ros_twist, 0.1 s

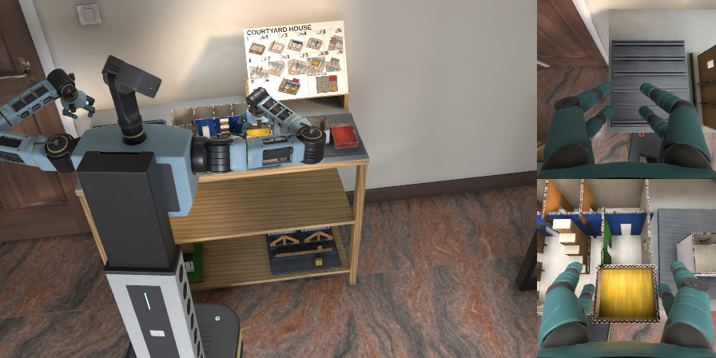R 525 -296 153, 54 10 -84, 18 -98 0, 112, tips 19 -66 131, 19 66 131, -19 55 134, -19 -56 134. L 450 338 261, 52 9 -85, 18 -98 0, 35, tips 19 26 131, 19 -26 131, -19 -26 131, -19 26 131. Base. Camera -1133 -498 1307, 76 8 -65, 7 -100 -4

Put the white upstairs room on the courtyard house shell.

right_twist: {linear: {x: 0.028, y: -0.052, z: 0.121}, angular: {x: 0.02, y: -0.13, z: -0.35}}
right_gripper: {position: 0.111}
right_thumb: {thumb_x: 0.000, thumb_y: 0.000, thumb_z: 0.000}
right_index: {index_x: 0.000, index_y: 0.000, index_z: 0.000}
right_middle: {middle_x: 0.000, middle_y: 0.042, middle_z: -0.001}
right_ring: {ring_x: 0.000, ring_y: -0.022, ring_z: -0.001}
left_twist: {linear: {x: 0.000, y: 0.000, z: 0.000}, angular: {x: 0.00, y: 0.00, z: 0.00}}
left_gripper: {position: 0.036}
left_thumb: {thumb_x: 0.000, thumb_y: 0.000, thumb_z: 0.000}
left_index: {index_x: 0.000, index_y: 0.000, index_z: 0.000}
left_middle: {middle_x: 0.000, middle_y: 0.000, middle_z: 0.000}
left_ring: {ring_x: 0.000, ring_y: 0.000, ring_z: 0.000}
cmd_vel: {linear: {x: 0.000, y: 0.000}, angular: {z: 0.00}}
